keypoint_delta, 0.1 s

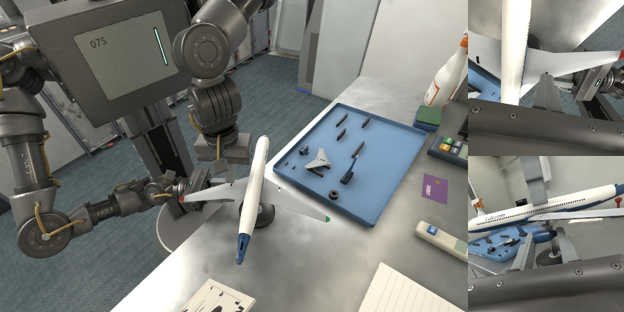R -63 493 357, 96 -16 -22, -22 0 -97, 35. L -57 432 351, 1 100 0, -98 0 21, 0. Base. Camera 574, -8 72 69, 99 11 0

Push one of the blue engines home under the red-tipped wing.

R500500500492500467508500533 L500502500 B500500500
